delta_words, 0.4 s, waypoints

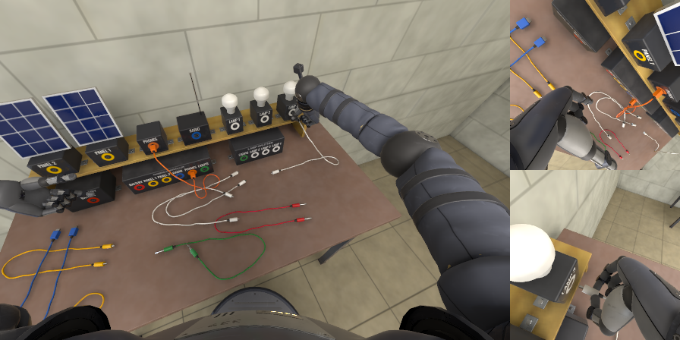R 166 505 630, -39 88 28, 89 29 34, 0, tips 16 36 105, 18 56 108, 7 45 62, -10 43 56, -22 42 50. L -445 424 269, 91 25 34, 31 -94 -14, 71, tips 15 12 123, 15 -104 124, 6 -44 74, -10 -40 66, -21 -39 60. Base. Head 0 53. Camera 656, 0 80 61, 100 0 0

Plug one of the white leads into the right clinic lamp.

R left 4 up 2 away 11 tipnear 1 ccw 1 tipright 6 open 1t504520488i505480485m500499501r500499501l500500500 L left 1 open 1t500500500i500498500m500500500r500500500l500500499 B500500499
